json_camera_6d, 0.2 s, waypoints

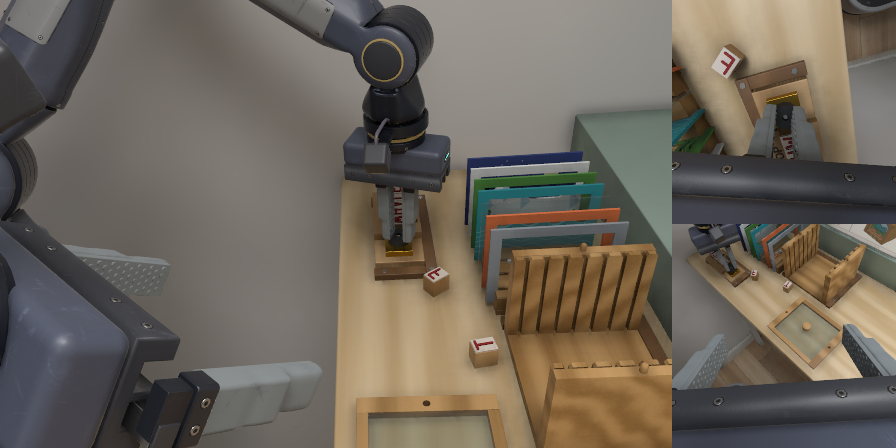R -64 52 319, 56 13 82, 74 37 -57, 110. L 76 6 753, 8 82 57, -92 -15 35, 14. Camera 488, -8 -82 -57
{"right": {"position": [-0.064, 0.052, 0.319], "rotation": [0.373, -0.921, -0.109, 0.738, 0.366, -0.567], "gripper": 0.110}, "left": {"position": [0.076, 0.006, 0.753], "rotation": [-0.374, 0.552, -0.745, -0.924, -0.153, 0.350], "gripper": 0.014}}

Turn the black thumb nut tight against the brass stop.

{"right": {"position": [-0.063, 0.051, 0.319], "rotation": [0.374, -0.921, -0.108, 0.738, 0.366, -0.568], "gripper": 0.110}, "left": {"position": [0.077, 0.017, 0.765], "rotation": [-0.381, 0.552, -0.742, -0.921, -0.157, 0.356], "gripper": 0.014}}
